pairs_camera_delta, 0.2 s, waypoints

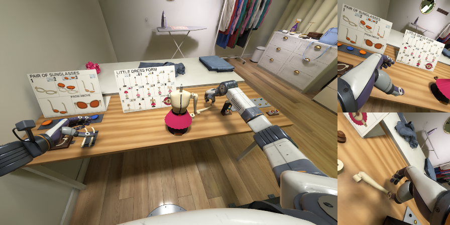R 299 -77 827, 17 63 76, -42 -65 63, 29, tips 15 25 124, 23 69 126, 7 69 125, -10 40 66, -21 39 59. L -350 63 499, 68 8 73, 55 60 -58, 84, tips 15 3 124, 21 -96 126, 4 -96 125, -12 -96 122, -27 -95 107. Base. Head -8 46. Camera 613, 0 -70 -72

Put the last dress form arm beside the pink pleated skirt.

R: position x=+3 y=+23 z=+24 rotation rx=+0.0 ry=-0.4 rz=+0.3 thumb thumb_x=+0 thumb_y=+0 thumb_z=+0 ring ring_x=+0 ring_y=+0 ring_z=+0 little little_x=+0 little_y=+0 little_z=+0 | L: position x=+0 y=+0 z=+0 grip=-1 thumb thumb_x=+0 thumb_y=+0 thumb_z=+0 index index_x=+0 index_y=+0 index_z=+0 middle middle_x=+0 middle_y=+0 middle_z=+0 ring ring_x=+0 ring_y=+0 ring_z=+0 little little_x=+0 little_y=-2 little_z=-1 | base forward=+0 left=+0 turn_left=+0.0
